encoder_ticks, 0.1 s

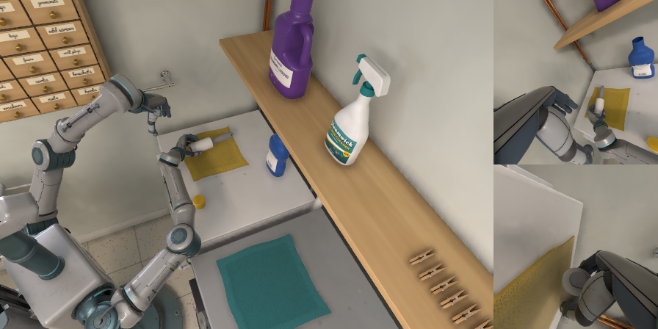R joints 100 4 81 69 -123 -50 11, 712 143 51, 82 -25 -51, 29 96 0, 44, tips 16 16 122, 22 74 123, 4 76 123, -12 69 119, -27 70 107. L joints 144 6 85 43 -30 -144 112, 529 62 396, 1 -1 -100, -90 -43 0, 70, tips 15 -5 122, 21 -90 122, 4 -90 123, -12 -91 119, -28 -91 104. Torso joints 631. Camera 200 -546 1056, 47 37 -80, 66 -75 5
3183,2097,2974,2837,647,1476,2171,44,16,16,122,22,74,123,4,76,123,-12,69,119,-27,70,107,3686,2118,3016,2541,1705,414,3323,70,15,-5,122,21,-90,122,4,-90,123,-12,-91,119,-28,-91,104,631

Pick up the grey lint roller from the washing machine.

3219,2139,2981,2886,691,1435,2185,29,17,52,109,21,53,118,4,63,120,-12,65,119,-27,70,107,3687,2117,3016,2540,1705,414,3324,71,15,-4,122,21,-90,122,4,-91,123,-12,-91,119,-28,-91,103,631
